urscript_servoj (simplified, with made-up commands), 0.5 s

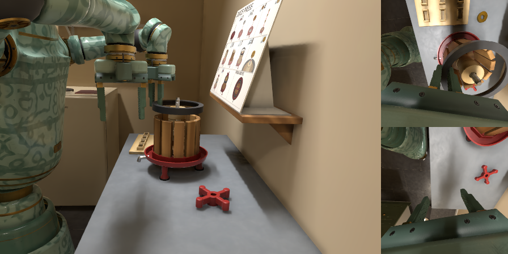R joints 124 53 -98 131 -117 116 -70, 394 -227 230, 3 -12 -99, 95 30 0, 76. L joints 114 16 -92 99 136 -109 8, 464 18 220, 0 0 -100, 94 -33 0, 15. Torso joints 244. Base. Camera 485 -851 362, 10 96 -24, 99 -10 4
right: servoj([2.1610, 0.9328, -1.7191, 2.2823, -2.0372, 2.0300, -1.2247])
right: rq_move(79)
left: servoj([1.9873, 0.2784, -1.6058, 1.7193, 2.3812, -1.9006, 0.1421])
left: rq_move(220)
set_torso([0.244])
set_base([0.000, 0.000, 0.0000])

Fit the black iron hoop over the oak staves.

left: servoj([1.9718, 0.2794, -1.6045, 1.7047, 2.3888, -1.8992, 0.1264])
left: rq_move(255)
